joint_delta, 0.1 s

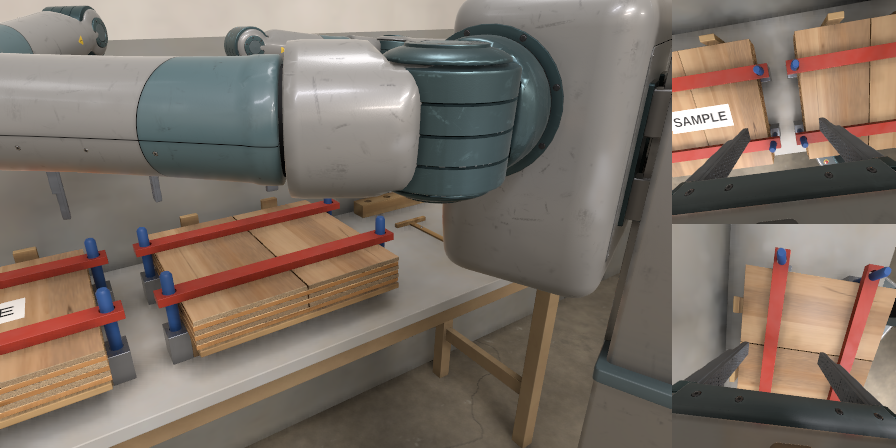R joints 89 22 -82 93 -91 97 1, 630 -67 235, 1 0 -100, -93 36 -1, 128. L joints 92 39 -82 92 -88 99 32, 653 238 266, 0 0 -100, -37 -93 0, 128. Torso joints 680. Base. Camera -85 579 524, 57 -72 -39, -79 -61 -2

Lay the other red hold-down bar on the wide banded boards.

R508514508537518513524500 L500500500499500500499500 B500500500
